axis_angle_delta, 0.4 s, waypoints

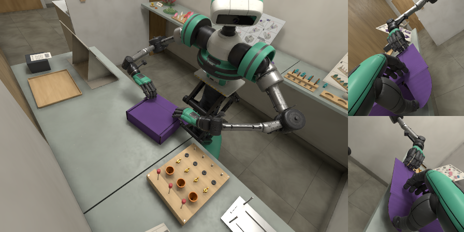R 418 -156 888, -2 47 -88, -8 88 47, 62, tips 15 8 124, 21 85 126, 4 85 125, -12 86 121, -27 88 110. L 399 95 885, 4 -47 -88, -7 88 -47, 62, tips 15 -8 125, 21 -85 126, 4 -86 125, -12 -86 122, -27 -88 109. Base. Camera 903 476 1574, -51 -45 -73, -74 67 11

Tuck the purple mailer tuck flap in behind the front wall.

right position: 0.0 1.0 -0.9; rotation: 1.00 0.08 0.00 13.1; gripper: 6.2; thumb: -0.1 0.0 0.0; index: 0.0 0.0 0.0; middle: 0.0 0.0 0.0; ring: 0.0 0.0 0.0; little: 0.0 0.0 0.0
left position: 0.1 -1.1 -0.7; rotation: -1.00 -0.07 0.04 13.4; gripper: 6.2; thumb: 0.2 0.0 0.0; middle: 0.0 0.0 0.0; ring: 0.0 0.0 0.0; little: 0.0 0.0 0.0
base: 0.0 0.0 0.0
